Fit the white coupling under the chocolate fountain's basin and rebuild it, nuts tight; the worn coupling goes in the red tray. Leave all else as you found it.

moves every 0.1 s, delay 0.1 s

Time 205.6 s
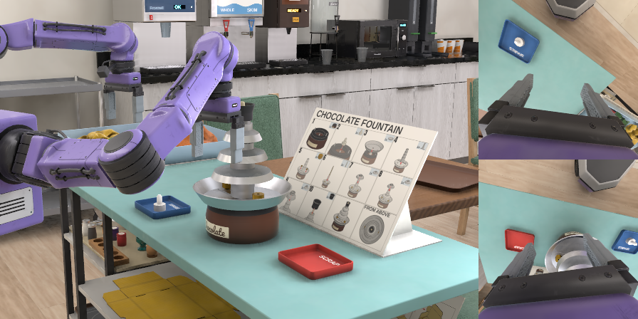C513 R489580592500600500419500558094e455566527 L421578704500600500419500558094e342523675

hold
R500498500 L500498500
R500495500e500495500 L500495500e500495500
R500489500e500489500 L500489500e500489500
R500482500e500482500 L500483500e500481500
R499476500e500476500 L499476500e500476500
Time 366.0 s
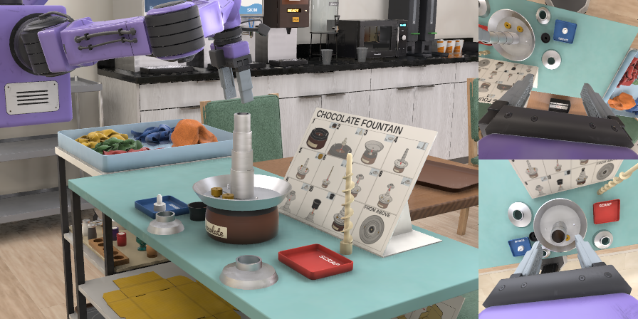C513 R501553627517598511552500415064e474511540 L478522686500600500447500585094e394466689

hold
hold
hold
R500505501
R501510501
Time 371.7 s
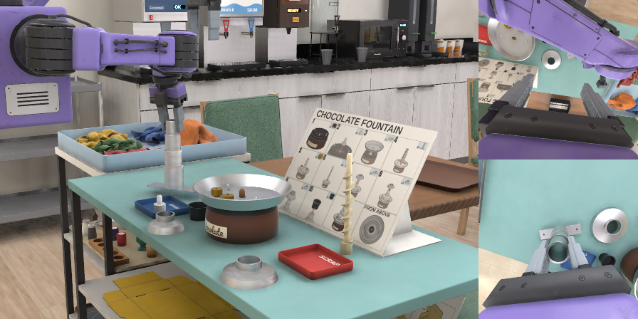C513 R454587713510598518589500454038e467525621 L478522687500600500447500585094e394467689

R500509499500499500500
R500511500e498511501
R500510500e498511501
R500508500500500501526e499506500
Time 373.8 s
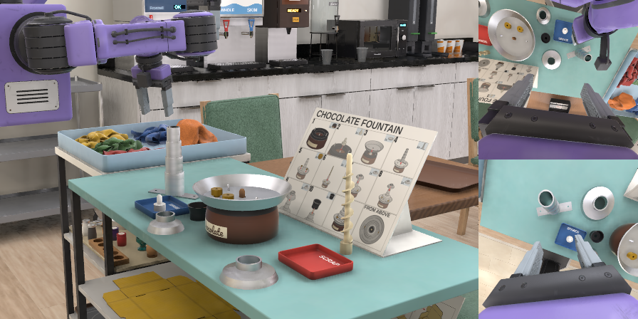C513 R445570684509598519589500454064e479513600 L478522686500600500447500585094e394466690

R480481436e510482455
R481480437e507481456
R482481441e504482459
R483482447e501483464
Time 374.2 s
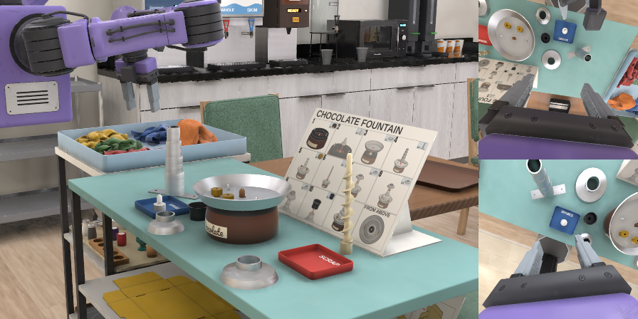C513 R439564664510598520589500454064e482507585 L478521686500600500447500585094e394466689

R487485459e499486472
R491489472e499491480
R495494484
R498498493
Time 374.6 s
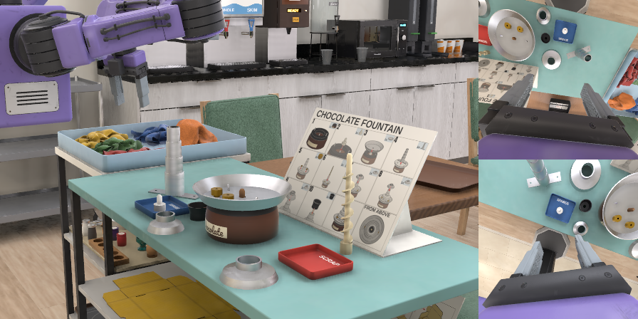C513 R435559653510598519589500454064e482504577 L478522686500600500447500585094e394466689

hold
hold
hold
L502502499501503499500
L506506498501507498494
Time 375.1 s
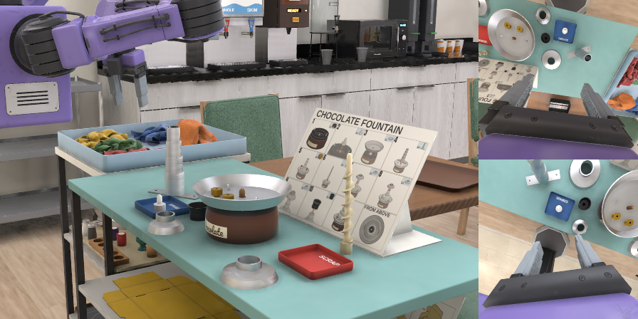C513 R435559653509598518589500454064e482504576 L478522686500600500447500585094e394467689

L514513495503516496500
L521520493504524495494
L528526490506532493500
L532530489507536491494
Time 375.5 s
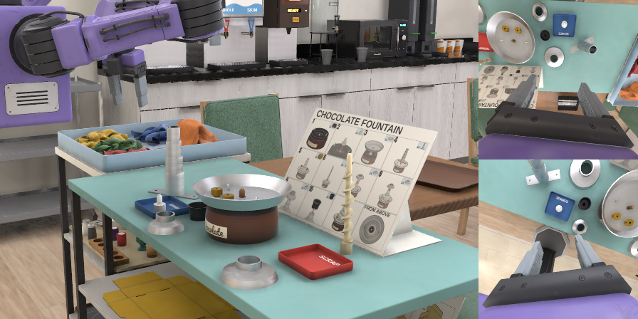C513 R435559653509598518589500454064e482504576 L484527685505600503468499595082e397469689

L535532488507539490500
L535532487507541490494
L534532487507541490500
L532532487507541489494
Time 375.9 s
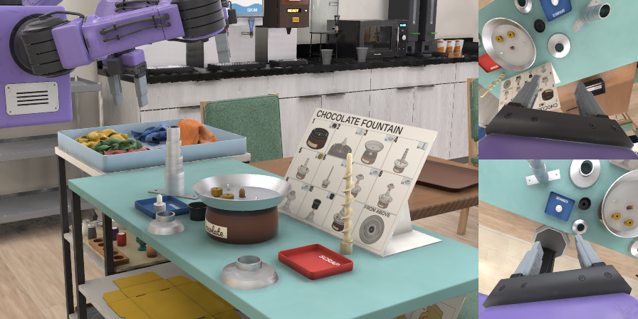C513 R435559653509598518589500454064e482504577 L495537680518598506511492599070e402475688

L529533486508541489500
L524533486508541489494
L517532485508541489500
L511532485507541489494e502508519
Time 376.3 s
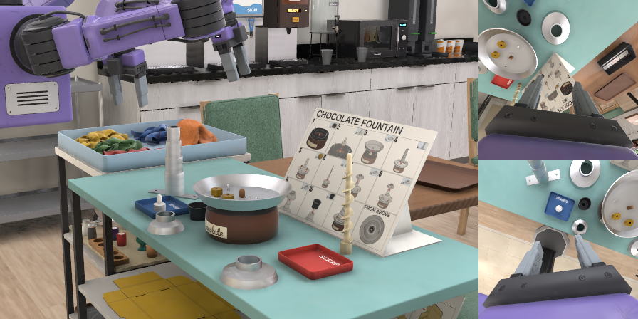C513 R435559653509598518589500454064e482504576 L503548676531595503552481583058e405480690

L505532485507542490500e500508523
L500532485507542490494e498508526
L493533484507541490500e497508527
L487532484507541490494
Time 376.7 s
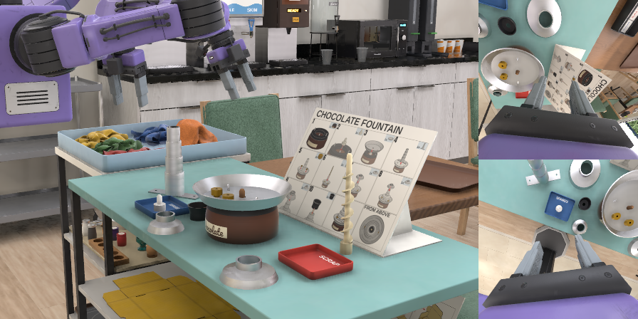C513 R435559653509598518589500454064e482504576 L504559671540591493581468549046e405483698

L481532484507541490500
L475532484507541490494
L470532484507541490500
L466532483507541490494
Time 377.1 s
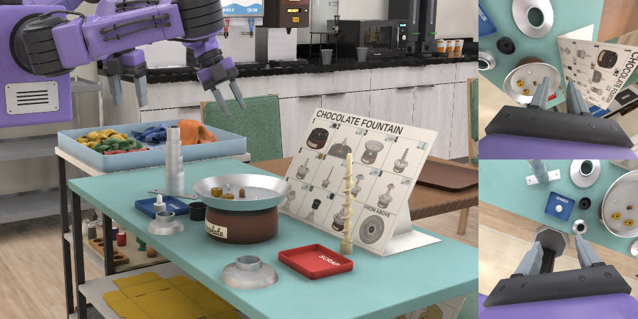C513 R435559653509598519589500454064e482504576 L497569666544588481590456505034e403485708

L464532484507541490500
L462533483507540490494
L463533483506539491500
L466535483506537492500
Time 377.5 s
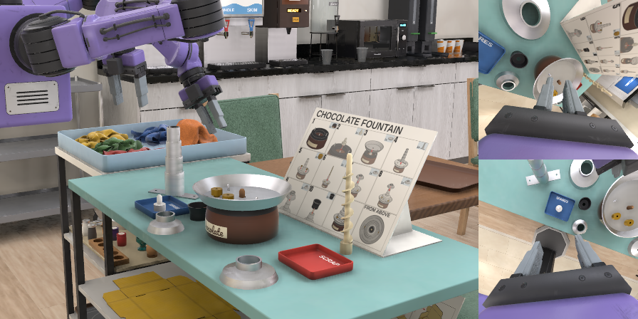C513 R435559653509598519589500454064e482504576 L485580661543585468577448463022e401491717

L477539482505531493500
L488542480504523495500e510537505
L498536482502514497500e513532497
L503527487501507498497e511523494
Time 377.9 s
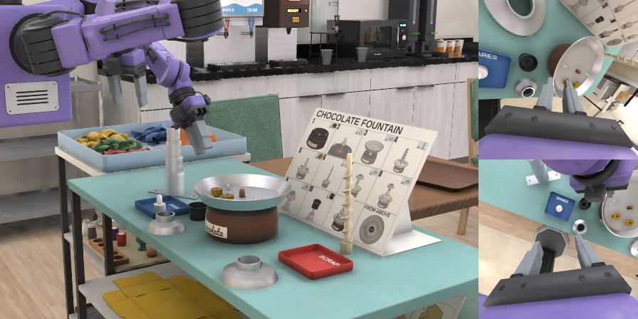C513 R435559653509598518589500454064e482504577 L479593655537584460558446440022e403503721

L504515493501502499497e507511494
hold
L501502499500500500500
hold
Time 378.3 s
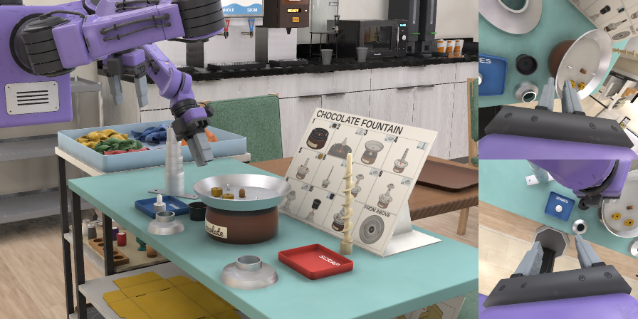C513 R435559653509598518589500454064e482504577 L480597653537584460557446438019e405506719

L500500500
hold
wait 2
L501504498
L503509496
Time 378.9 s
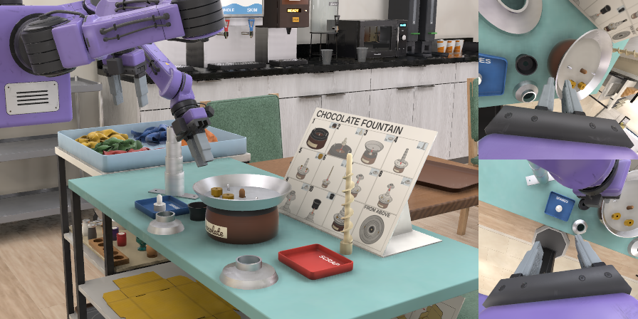C513 R435559653509598518589500454064e482504577 L480597653537584460557445438019e405506720

L507518491
L511525488
L512528486
L511526488
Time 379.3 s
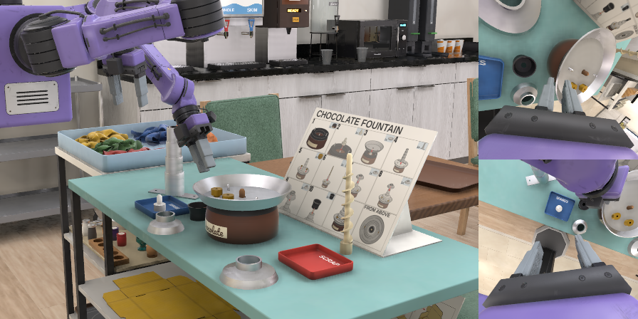C513 R435559653509598518589500454064e482504577 L483602650537584460557446438019e408512715

L508521490
L506515493
hold
hold
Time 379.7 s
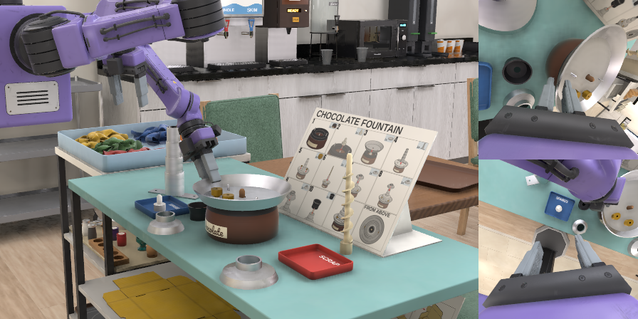C513 R435559653509598518589500454064e482504577 L486609647537584460557446438019e411517712

hold
L500500500500500500481
L500500500
hold
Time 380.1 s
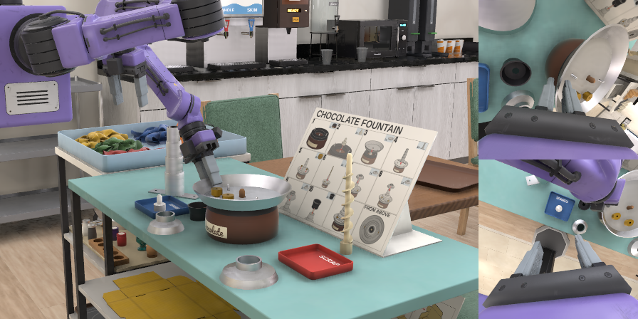C513 R435559653509598518589500454064e482504577 L486610647537584460557446438003e411517712

hold
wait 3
L500499500
L500497500
L500495500
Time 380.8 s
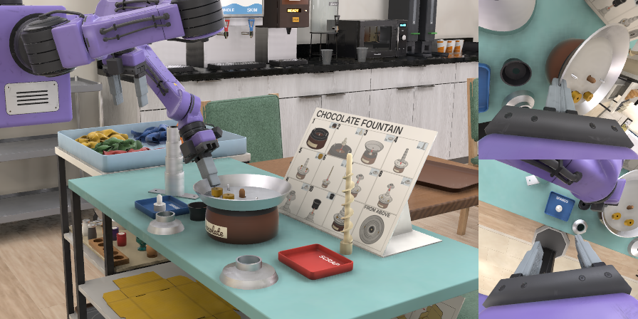C513 R435559653509598518589500454064e482504576 L486610647536584460557446438003e411517711

L500491500
L500487500499499499500
L500482499
L501478500
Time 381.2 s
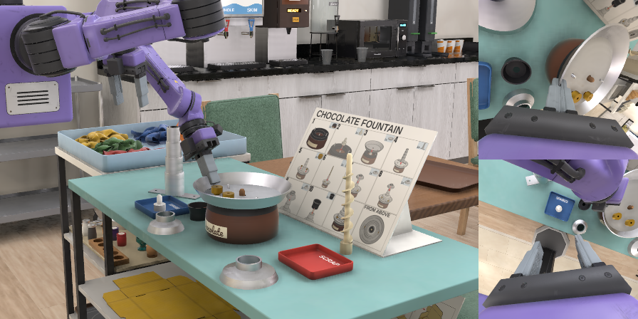C513 R435559653509598518589500454064e482504577 L486607647536585461557447437003e411514711

L500472501
L500469504
L500474514
L500483525
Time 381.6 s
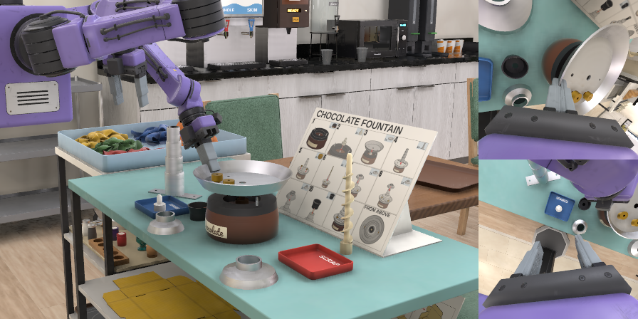C513 R435559653509598518589500454064e482504577 L486599648536585461557447438003e409509713

L499493542
L499499556498499499500e476514538
L499503565e473520540
L499504569499498499500e470522539
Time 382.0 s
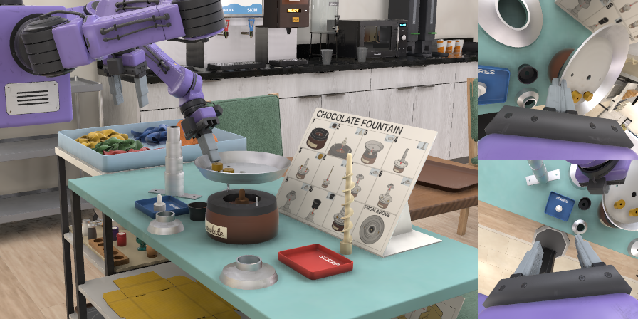C513 R435559653509598519589500454064e482504576 L486598663536585461557447438003e402512724

L499503570e469519535
L498501570499498498500
L498499570
L498499570
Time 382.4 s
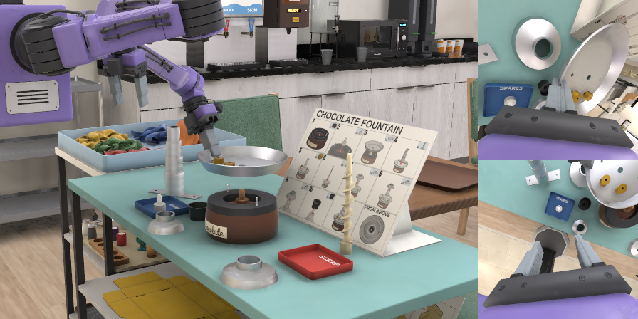C513 R435559653509598518589500454064e482504576 L485599686536585461558447438003e393518734

L499497566
L499496559
L499496546
L499496531
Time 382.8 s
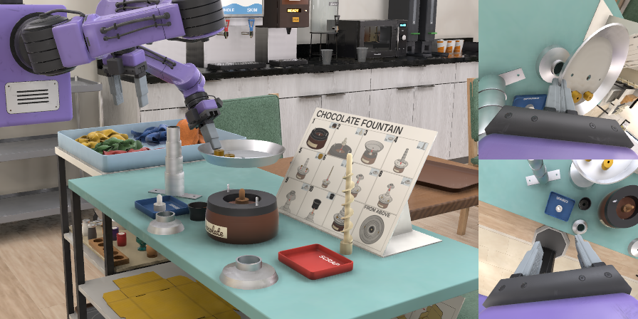C513 R435560653509598518589500454064e482504577 L485598706537585461558447439003e387521739

L499497517
hold
hold
hold
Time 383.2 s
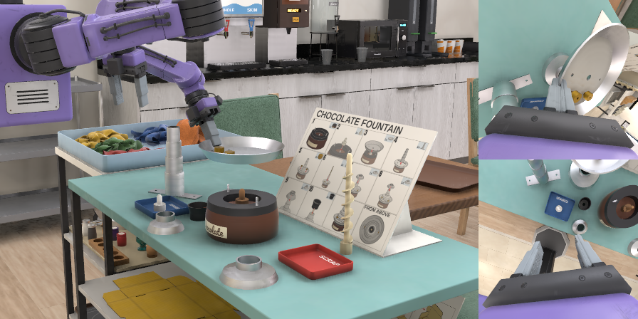C513 R435559653509598518589500454064e482504577 L485598711537585462558447439003e386522740

L500498500498500498500
hold
R501500499500501500500 L500498500497500498500
R505502497500503499500
R515506493501508499496
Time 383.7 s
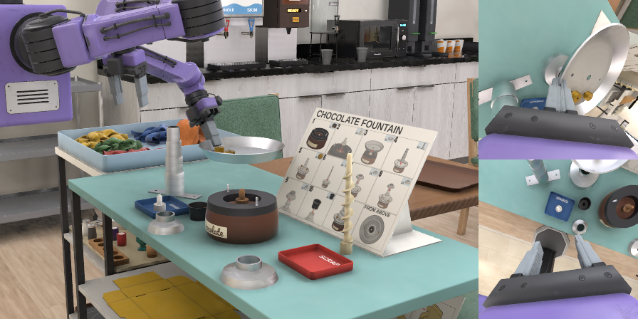C513 R436560653510598518588500453064e482504576 L485598711537584461558446439003e386522740

R527512488501514498500
R540518483502520498495e500513466
R550522479502524497500e499517460
R556525476502527496496e497519458
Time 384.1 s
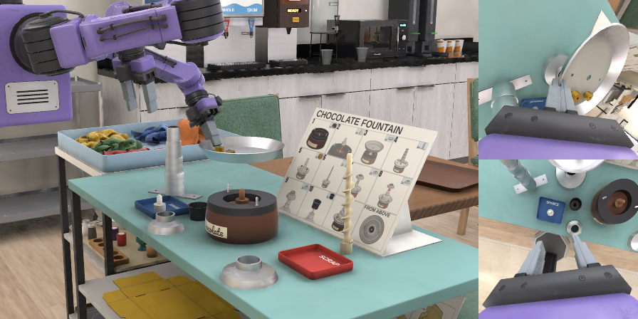C513 R447565648515597518578499437055e482507567 L485598711537584461558446439003e386522740

R559526475502529496500e495519458
R560527474502529496495 L499497499
R560527474502530496500
R560527474502530496496
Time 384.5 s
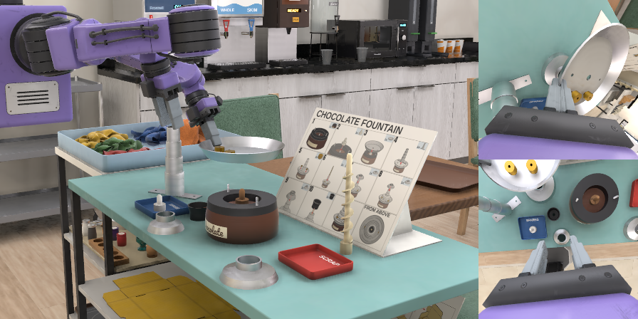C513 R466573640524596514554499416046e480513553 L485598711537584461558446439003e386522740

R560526474502530496500
R559528474502529496496
R558530475502528496500e494515484
R552534479502523496500
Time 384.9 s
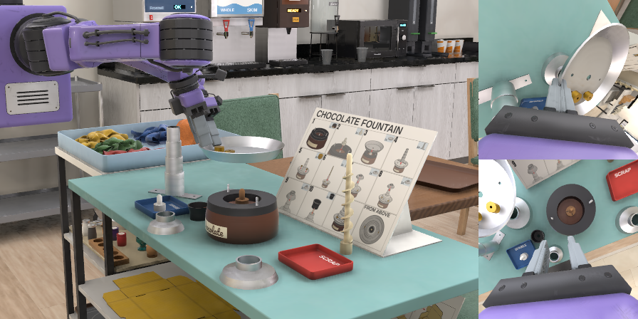C513 R485582632530595507524499403038e477517546 L485598711537584461558446439003e386522740

R543538485501517497500
R531536490501511498500
R520529496
R510519499
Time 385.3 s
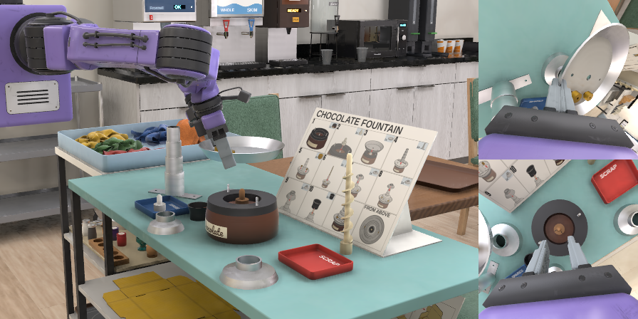C513 R497594628533594502508500400038e477521545 L485598711537584461558446439003e386522740

R504510500
R501504500500500499500
hold
R500500500
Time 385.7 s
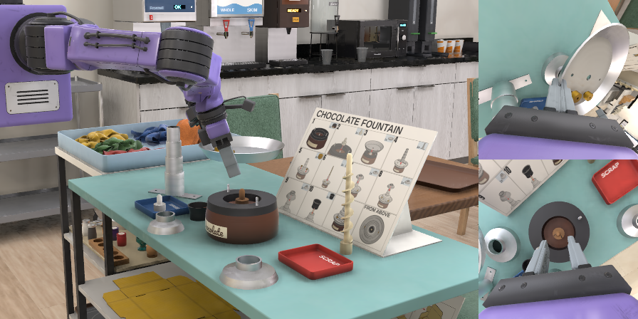C513 R498597628534594502508500400038e477522546 L485598711537584461558446439003e386522740

R500500500
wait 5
R499499500
hold
hold
R500503500
R502509500
R505519500500501500500
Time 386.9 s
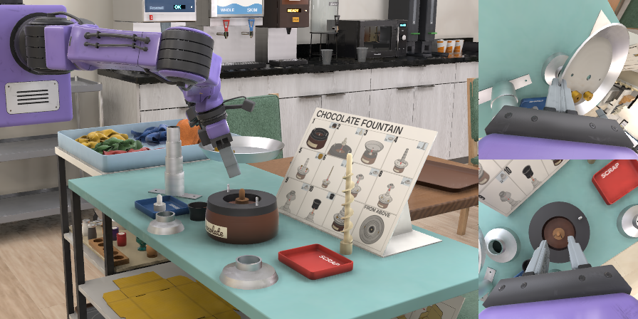C513 R499597628534594502508500400038e477522546 L485598711537584461558446439003e386522740

R509526500
R510529500e502513507
R510527500
R507521500
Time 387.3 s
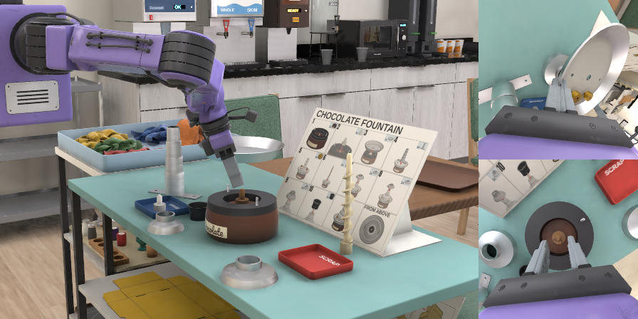C513 R501605628534594502507500400038e478525549 L485598711537584461558446439003e386522740

R505515500
R502509500
hold
hold
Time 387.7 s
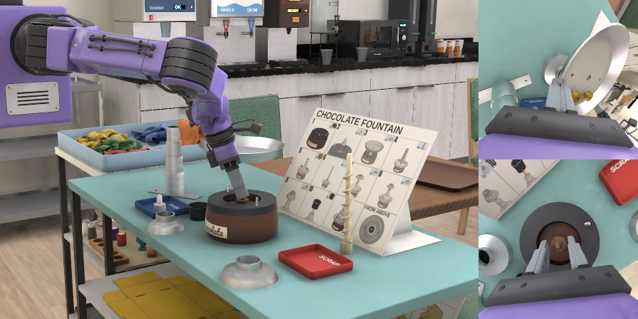C513 R503611628534594502507500400038e478527550 L485598711537584461558446439003e386522740

R500500500500500500469
hold
hold
hold
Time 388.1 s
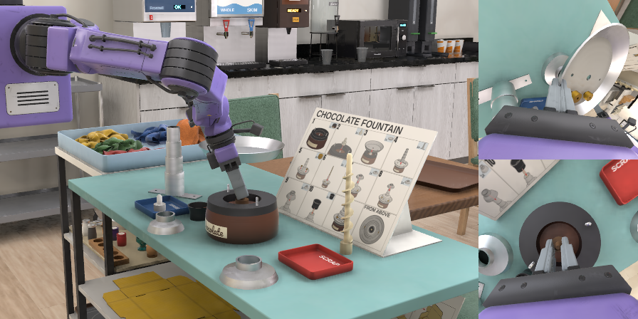C513 R503611628534594502507500400013e479527550 L485598711537584461558446439003e386522740

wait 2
R499492500
R499484500
R499470499
R499461499
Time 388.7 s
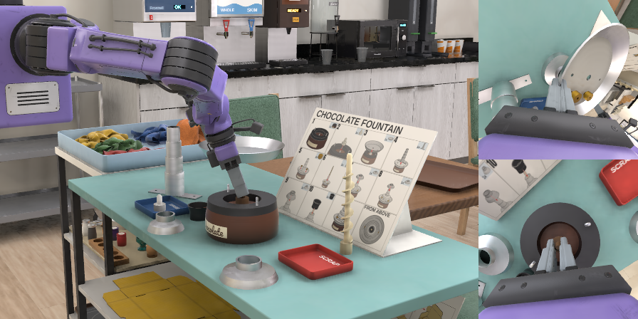C513 R503608628534594502507500400013e478525549 L485598711537584461558446439003e386522740

R502455496e496485488
R505458492e494488485
R513473481e490495478
R522492470
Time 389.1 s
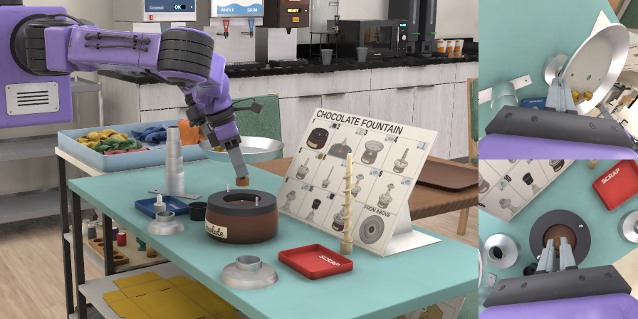C513 R504595627534594502507500400013e476521544 L485598711537584461558446439003e386522740

R531509458500499500500
R537519450 L500498499
R540524446500498500500
R541526444
